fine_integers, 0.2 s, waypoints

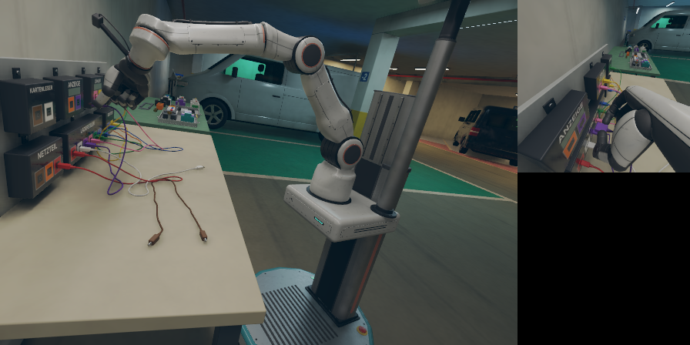R 811 -255 1048, 51 -14 -85, -29 -96 -2, 5, tips 25 48 154, 25 84 156, 9 64 89, -14 61 79, -32 60 72. Base. Camera 808 677 1210, -50 -81 -31, -86 47 18
81146,-25532,104840,29242,-4340,8484,509,2528,4789,15425,2535,8431,15639,911,6425,8909,-1420,6127,7908,-3185,6000,7226,0,0,0

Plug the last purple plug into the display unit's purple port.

81674,-25817,104640,29161,-4394,8573,0,2738,6550,14605,2937,6714,14718,915,6475,8824,-1425,6098,7881,-3134,5995,7253,-3,8,-1
